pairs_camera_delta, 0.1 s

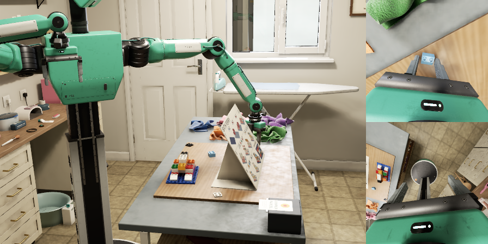R -435 -152 1539, 3 96 27, -92 13 -36, 110. L 384 111 2259, 3 96 27, 63 19 -75, 42. Base. Camera 1604, -3 -96 -27

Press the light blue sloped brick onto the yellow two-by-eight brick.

R: position x=+0 y=+0 z=+0 rotation rx=+0.0 ry=+0.0 rz=-0.1 | L: position x=+0 y=+1 z=+0 grip=-21 | base forward=+0 left=+0 turn_left=+0.0
